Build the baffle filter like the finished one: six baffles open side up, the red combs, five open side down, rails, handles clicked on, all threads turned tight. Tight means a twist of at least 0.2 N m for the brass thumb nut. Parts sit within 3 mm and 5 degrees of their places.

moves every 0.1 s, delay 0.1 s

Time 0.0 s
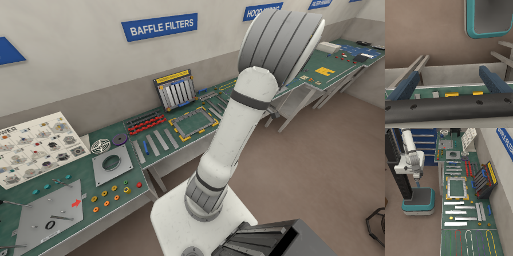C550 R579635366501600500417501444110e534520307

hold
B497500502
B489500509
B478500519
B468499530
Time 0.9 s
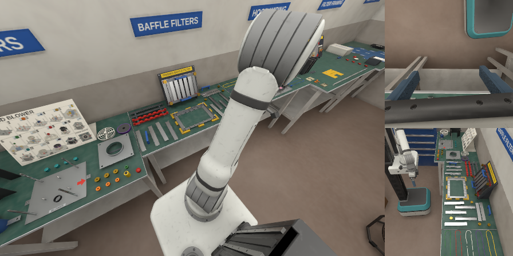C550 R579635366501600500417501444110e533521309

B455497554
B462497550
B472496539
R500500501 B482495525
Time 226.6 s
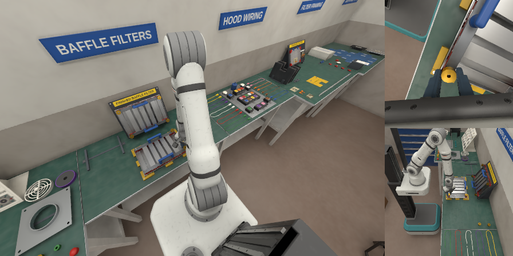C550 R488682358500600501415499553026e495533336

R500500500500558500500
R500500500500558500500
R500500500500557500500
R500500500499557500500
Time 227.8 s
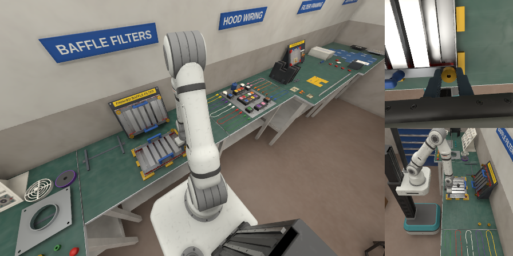C550 R489682358500600501582500557026e495533336

R500500500500454500507
R500500500500444500500
R500500500500443500500
R500499500500442500500
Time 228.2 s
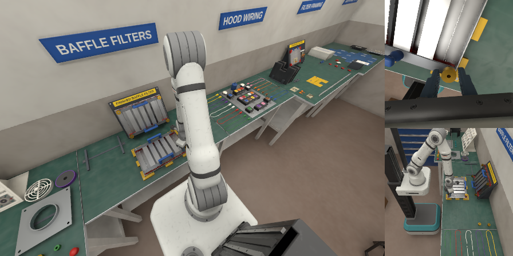C550 R488682358500600501542500591033e495533336

R500499500500442500500
R500500500500443500500
R500500500500443500500
R500500500500442500500
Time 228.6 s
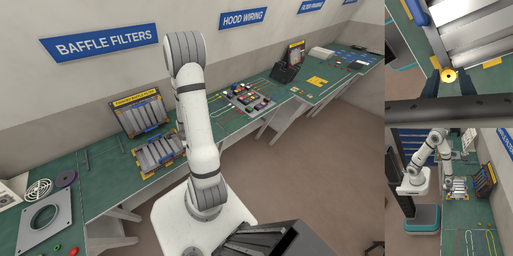C550 R488682358500600501461499592033e495533336

R500500500500442500500
R500500500500443500500
R500500500500443500500
R500500500500443500500
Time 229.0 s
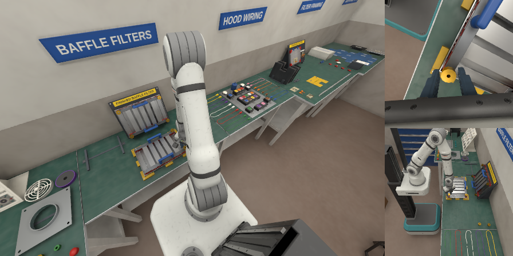C550 R488682358500600501405500533033e495533336

R500500499500443500500
R500500500500442500500
R500499500500442500500
R500499500500443500500
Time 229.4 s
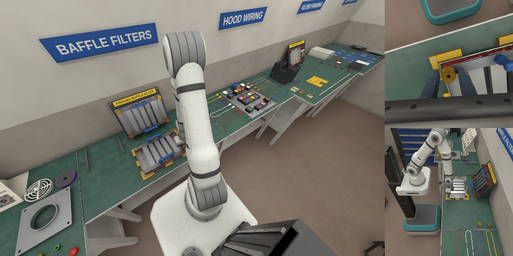C550 R488682358500600501413500452033e495533336

R500500500500443500500
R500500500500442500500
R500500500500442500500
R500500499500443500500
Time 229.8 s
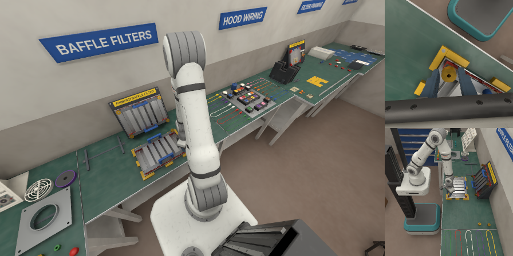C550 R488682358500600501478500403033e495533336

R500500499500443500500
R501500500500443500500
R501500500500443500500
R500499500500442500500
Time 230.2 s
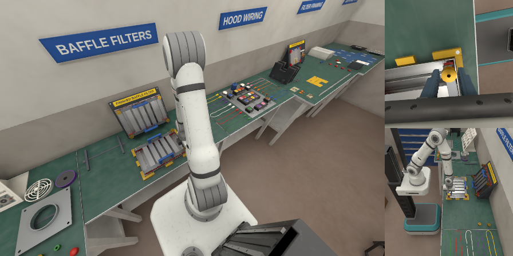C550 R488682358500600500548500412033e495533336

R500499500500444500500
R500500500500454500500
R500500500500470501487
R500500500500504501500
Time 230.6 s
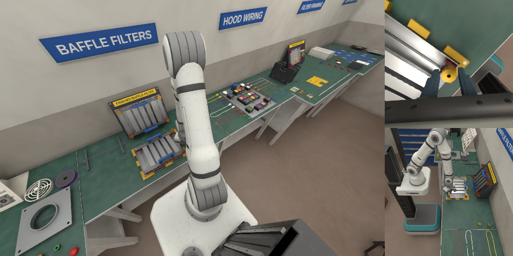C550 R489682358500600500598500481033e495533336

R500500500500537500500
R500500500500554499500
R500500500500558500500
R500500500500558500500
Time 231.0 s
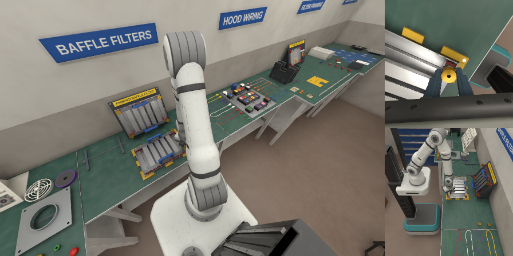C550 R488682358500600501586500449026e495533336

R500500500500558500500
R500500500500558500500
R500500500500558500500
R500500500500557500500
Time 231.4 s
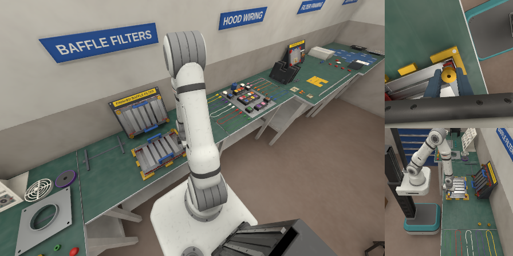C550 R489682358500600501518501402026e495533336

R500500500500557500500
R500500500499557500500
R500500500499558500500
R500500500500558500500
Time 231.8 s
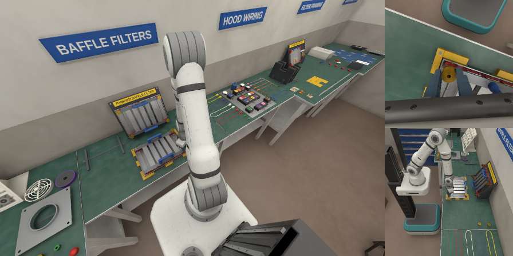C550 R489682358500600501440500420026e495533336

R500500500500557500500
R500500500500557500500
R500500500500558500500
R500500500500558500500
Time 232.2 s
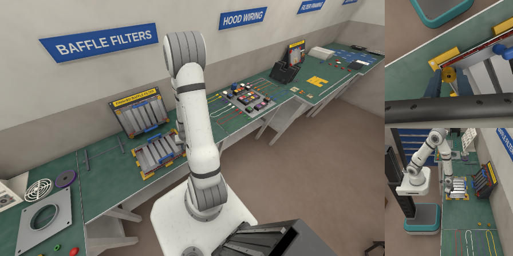C550 R489682358500600500402500481026e495533336

R500500500500557500500
R500500500500557500500
R500500500500558500500
R500500500500558500500
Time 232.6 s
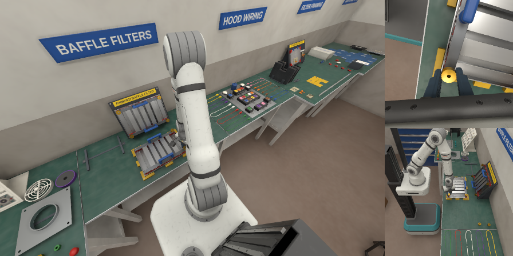C550 R488682358500600501420499560026e495533336

R500500500499557500500
R500500500499557500500
R500500500500558500500
R500500500500558499500
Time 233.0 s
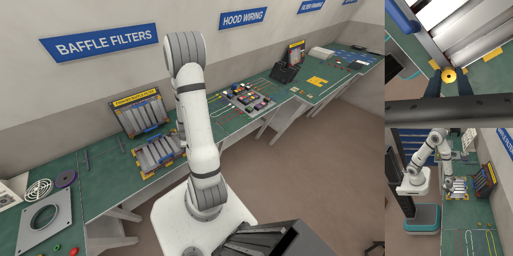C550 R488682358499600500502500600026e495533336

R500500500500556499500
R500500500500549500500
R500500500500540500500
R500500500500524500500
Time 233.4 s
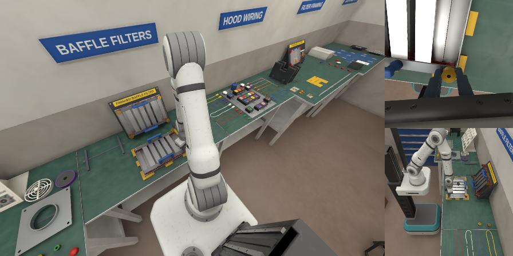C550 R488682358500600500573500569025e495533336

R500500500500509500500
hold
hold
R500500500500477500510
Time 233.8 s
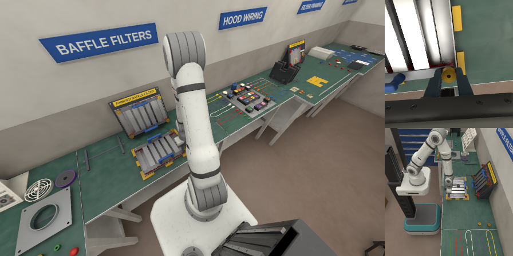C550 R488682358500600500586500552025e495533336

R500500500500454500508
R500500500500443500500
R500500500500442500500
R500500500500442500500
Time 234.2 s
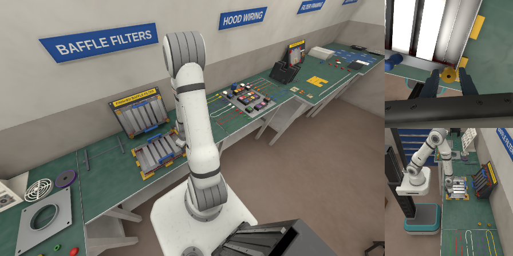C550 R488682358500600500548500588035e495533336

R500500500500443501500
R500500500500443501500
R500499500500443500500
R500499500500442500500
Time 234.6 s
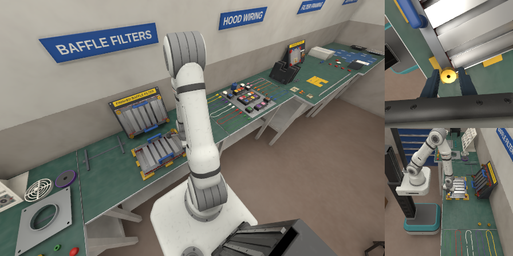C550 R488682358499600501467499594033e495533336

R500500500500442500500
R500500500500443500500
R500500500500443500500
R500500500500443500500
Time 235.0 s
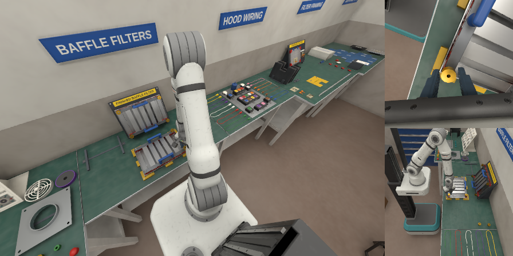C550 R488682358500600501408500538033e495533336

R501500500500442500500
R500500500500442500500
R500500499500443500500
R500500499500443500500
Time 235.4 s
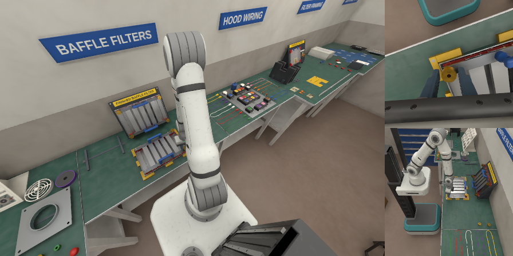C550 R488682358500600500410500457033e495533336

R500499500500443500500
R500499500500442500500
R500500500500442500500
R500500500500443500500
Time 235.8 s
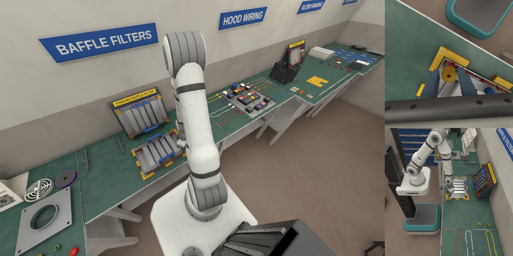C550 R488682358500600500472500404033e495533336

R500500500500443500500
R500500500500443500500
R500500500500442500500
R500500500500442501500
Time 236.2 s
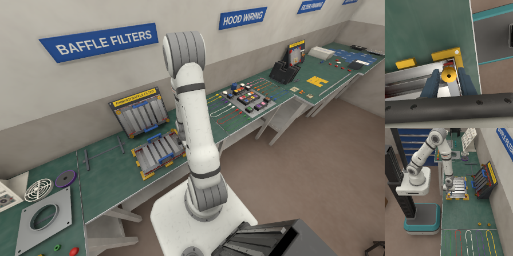C550 R488682358500600500552500415033e495533336

R500500500500444501500
R501500500500449500500
R500499500500461500487
R500499500500498500500
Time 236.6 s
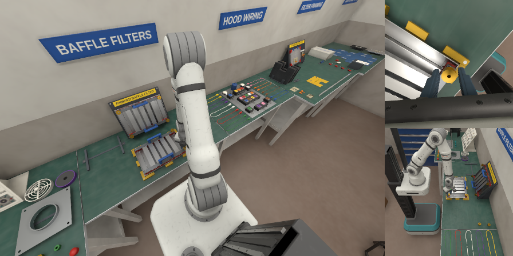C550 R488682358500600500598500478033e495533336

R500500500500535500500
R500500500500554500500
R500500500500557500500
R500500500500557500500
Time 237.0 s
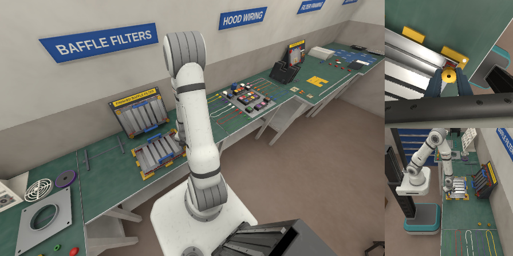C550 R488682358500600500587500450025e495533336

R500500500500558500500
R500500500500558500500
R500500500500558500500
R500500500500557500500
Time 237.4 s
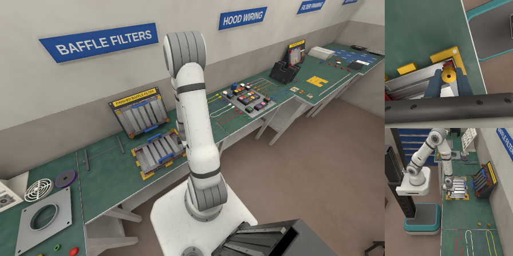C550 R489682358499600501521501402025e495533336

R500500500500557500500
R500500500499558500500
R500500500499558500500
R500500500499557500500
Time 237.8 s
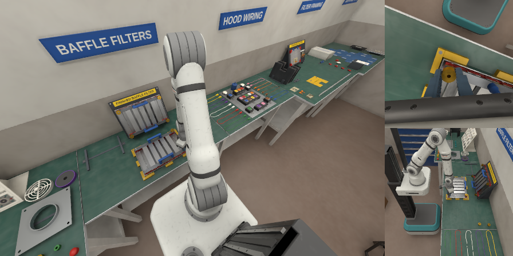C550 R489682358500600501441500419025e495533336

R500500500500557500500
R500500500500558500500
R500500500500558500500
R500500500500557500500
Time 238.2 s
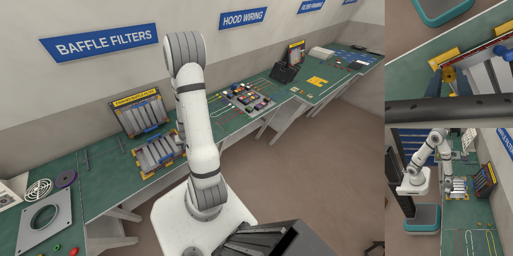C550 R488682358500600501401500490025e495533336

R500500500499557500500
R500500500499558500500
R500500500500558500500
R500500500500557499500
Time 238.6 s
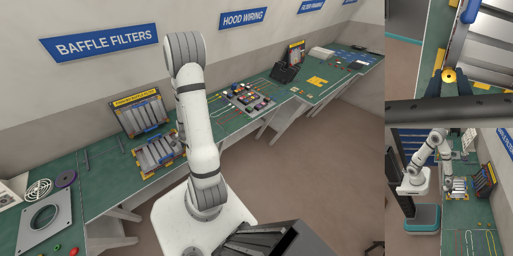C550 R488682358499600500426499567025e495533336

R500500500500557499500
R500500500500557500500
R500500500500558500500
R500500500500558500500
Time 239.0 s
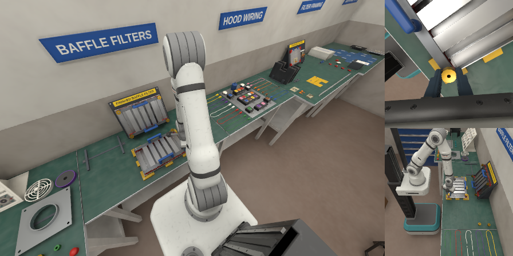C550 R488682358500600501499499600025e495533336

R500500500500556500500
R500500500500550500500
R500500500500541500500
R500500500500524500500
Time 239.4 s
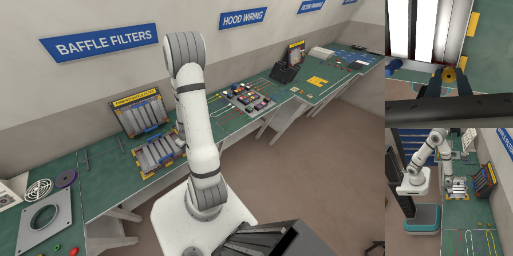C550 R488682358500600501571500570025e495533336

hold
hold
hold
R500500500500477500510
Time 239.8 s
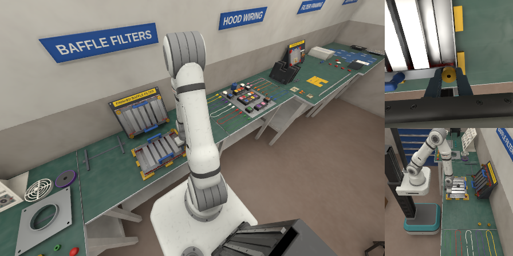C550 R488682358500600501584500554025e495533336

R500500500500454500509
R500500500500443500500
R500500500500442500500
R500500500500442500500
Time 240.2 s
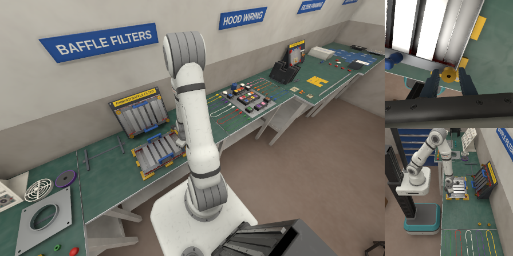C550 R488682358500600501546500589034e495533336

R500500500500443500500
R500500500500443500500
R500500500500443500500
R500500499500443500500
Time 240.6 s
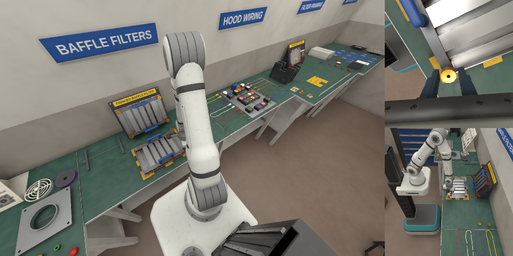C550 R488682358500600501474499597034e495533336

R500500500500442500500
R500499500500442500500
R500499500500443500500
R500500500499443500500
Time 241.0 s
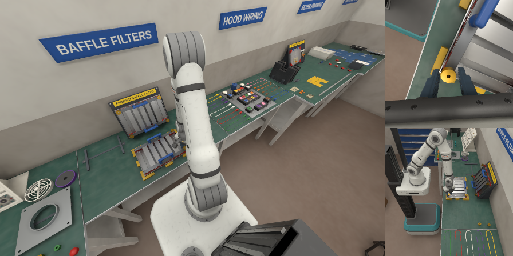C550 R488682358500600501407500536034e495533336

R500500500500443500500
R500500500500442500500
R501500499500442500500
R500500500500443500500
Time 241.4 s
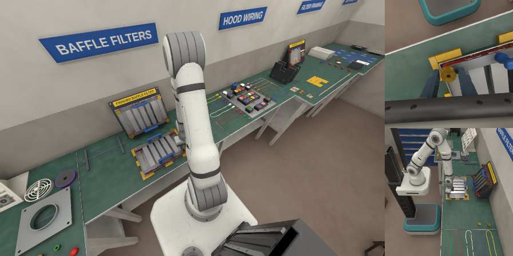C550 R488682358500600501411500455034e495533336

R500500500500443500500
R500500500500442500500
R500500500500442500500
R500500500500443500500
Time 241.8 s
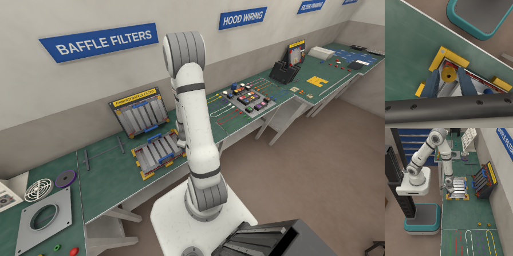C550 R488682358500600501474500403034e495533336

R500499500500443500500
R500499500500443500500
R500500500500443500500
R500500500500442500500
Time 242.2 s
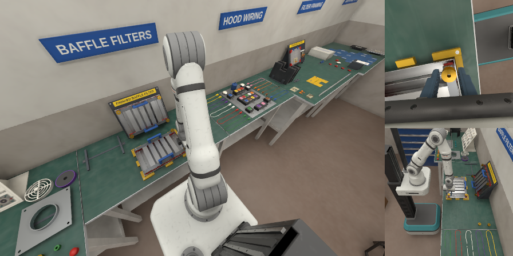C550 R488682358500600501554500416034e495533336

R500500500500444500500
R500500500500451501500
R500500500500464501487
R501500500500500500500
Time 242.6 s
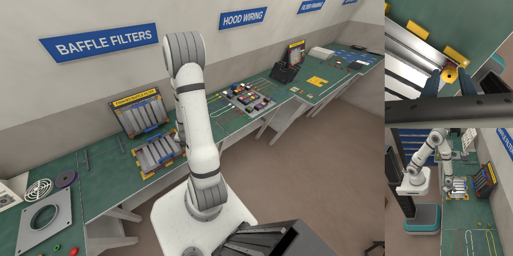C550 R488682358500600500598500479034e495533336

R501500500500536500500
R500500500500554500500
R500500500500557500500
R500500500500557500500
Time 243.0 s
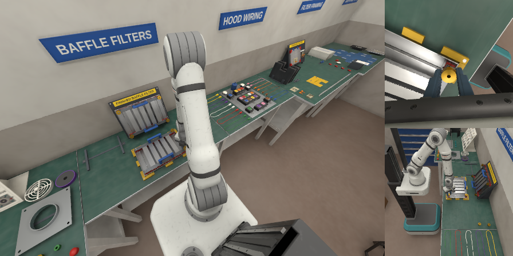C550 R489682358500600501586501449026e495533336

R500500500500558500500
R500500500500558500500
R500500500499557500500
R500500500499557500500
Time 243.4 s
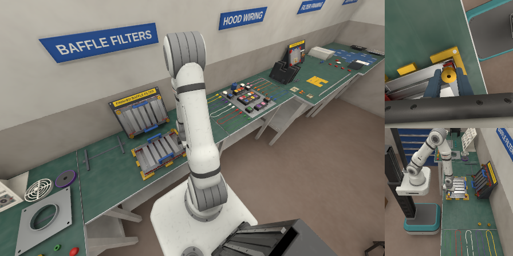C550 R489682358500600501520501402026e495533336

R500500500500558500500
R500500500500558500500
R500500500500557500500
R500500500499557500500
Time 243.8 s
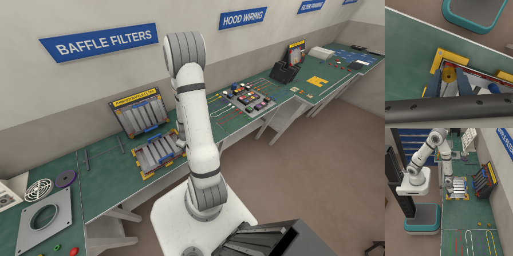C550 R489682358500600501449500414026e495533336

R500500500499558500500
R500500500500558500500
R500500500500558500500
R500500500500557500500
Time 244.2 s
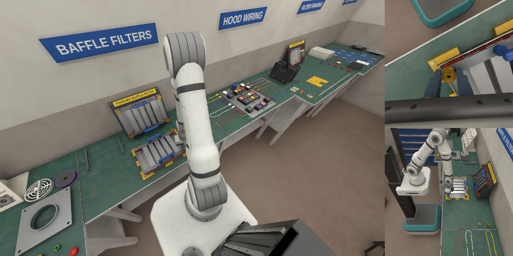C550 R489682358500600500402500480026e495533336

R500500500500557500500
R500500500500557500500
R500500500500558500500
R500500500499558500500
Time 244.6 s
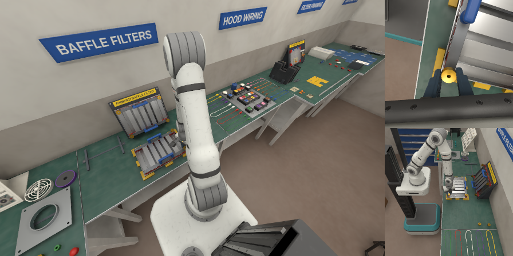C550 R488682358499600501426499567026e495533336

R500500500499557500500
R500500500500557499500
R500500500500557499500
R500500500500558500500
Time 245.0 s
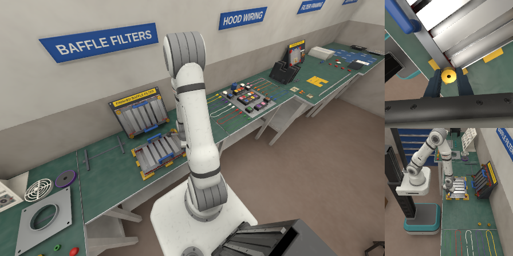C550 R488682358499600501490499599026e495534336

R500500500500557500500
R500500500500550500500
R500500500500540500500
R500500500500524500500
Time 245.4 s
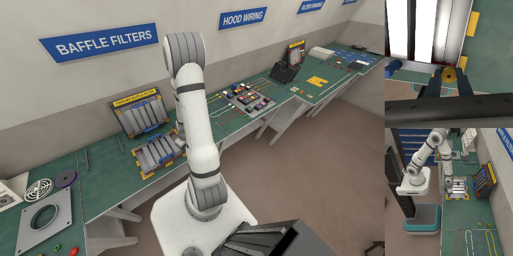C550 R488682358500600500572500570026e495534336

hold
hold
hold
R500500500500477500510
